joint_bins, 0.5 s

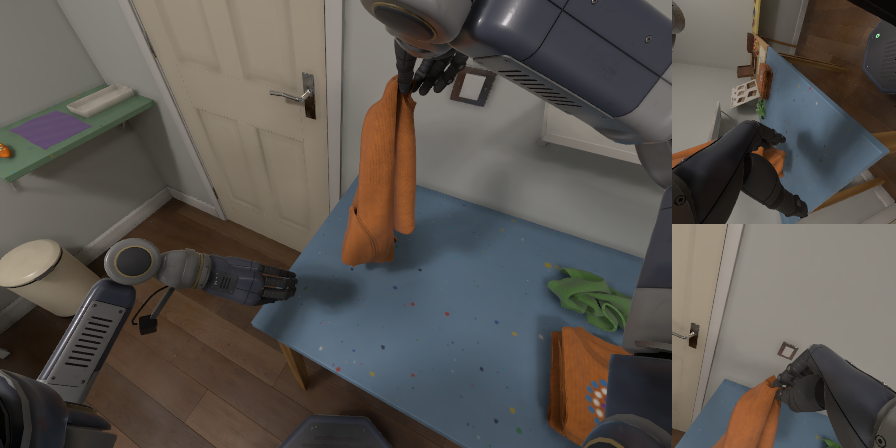R joints 20 112 -62 97 52 -115 94, 515 -78 1287, 42 4 -91, 79 -51 34, 0, tips 13 41 125, 23 52 126, 3 47 125, -12 47 122, -28 49 109. L joints 89 39 -89 114 85 -79 -110, 391 156 933, 58 -27 -76, 43 90 1, 92, tips 14 8 124, 21 -96 127, 4 -102 126, -13 -102 122, -28 -101 104. Torso joints 603. Base. Camera 110 4 1460, 64 2 -77, 4 -100 0

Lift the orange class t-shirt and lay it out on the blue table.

128 128 128 128 128 128 128 0 128 128 128 128 128 128 128 128 128 128 128 128 128 128 128 128 128 128 128 128 128 128 190 129 131 127 124 124 127 130 174 88 130 177 86 133 178 101 128 128 128 128
